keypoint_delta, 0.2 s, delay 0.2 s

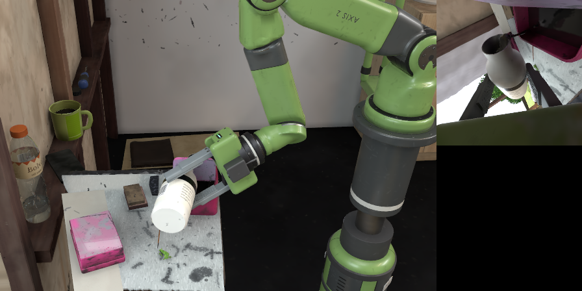R -59 523 660, -85 39 -35, 42 91 -3, 60. Camera 608, 2 54 84, 100 -3 0

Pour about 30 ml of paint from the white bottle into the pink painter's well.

R498493491504523506503512528
